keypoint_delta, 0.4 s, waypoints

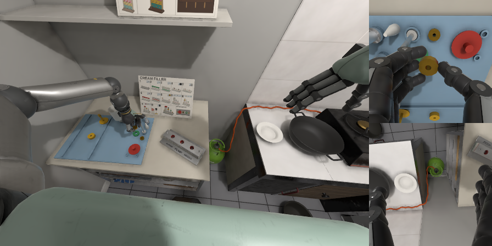R 377 243 244, 0 100 0, -99 0 10, 126, tips 0 -75 145, 23 74 147, 0 74 147, -23 74 147. L -317 643 447, 0 100 0, -15 0 -99, 25, tips 0 19 144, 23 -15 145, 0 -23 147, -23 -14 145. Base. Camera 1603, 0 80 60, 100 0 0

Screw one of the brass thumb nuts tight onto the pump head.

R501500500500501501500501501t500500500i500500500m500500500r500500500 L598482502509500514494499485t500492498i500500500m500514496r500501500 B500500500
